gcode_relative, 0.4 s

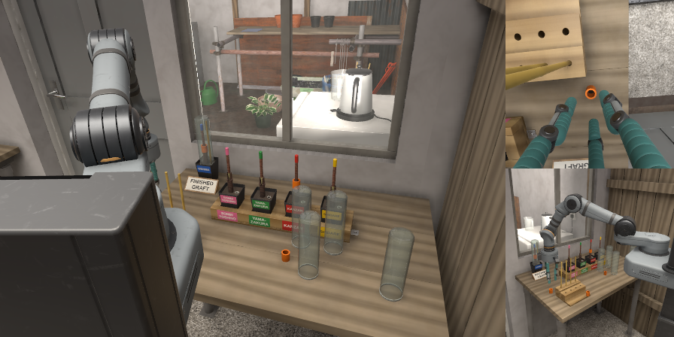R 606 181 104, -1 -1 -100, -38 92 0, 41. Base. Camera -339 -234 723, 87 8 -48, 6 -100 -5

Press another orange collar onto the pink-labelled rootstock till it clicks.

G91 G1 X0.2 Y1.6 Z-38.5 A-0.3 B-0.2 C-0.6 S41.0
